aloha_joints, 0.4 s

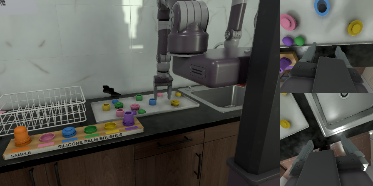R joints 12 8 52 113 -5 -1 5, 327 -246 200, 12 -3 -99, -21 -98 0, 94. L joints -14 53 23 99 5 1 -5, 413 98 91, 7 -2 -100, -24 -97 0, 67. Torso joints 917. Base. Camera -492 554 451, 89 -32 -31, -34 -94 -2
[-0.250, 0.925, 0.396, 1.736, 0.089, 0.010, -0.079, 0.71, 0.212, 0.137, 0.913, 1.975, -0.096, -0.012, 0.093, 1.00, 0.917, 0.000, 0.000, 0.000]

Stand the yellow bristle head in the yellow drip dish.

[-0.335, 0.985, 0.346, 1.625, -0.027, 0.134, 0.041, 0.73, 0.211, 0.141, 0.904, 1.981, -0.098, -0.014, 0.096, 1.00, 0.917, 0.000, 0.000, 0.000]
